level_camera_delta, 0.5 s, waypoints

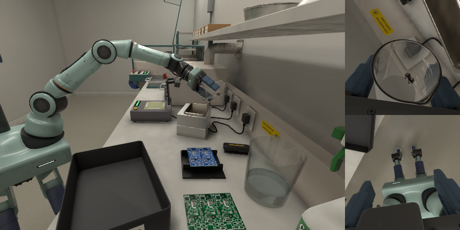R -388 25 322, 0 100 0, -71 0 -71, 94. L 173 195 713, 72 50 -48, -6 74 67, 74. Camera 375, 0 39 92, 100 0 0

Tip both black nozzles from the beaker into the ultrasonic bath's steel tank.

L494496495522514486490
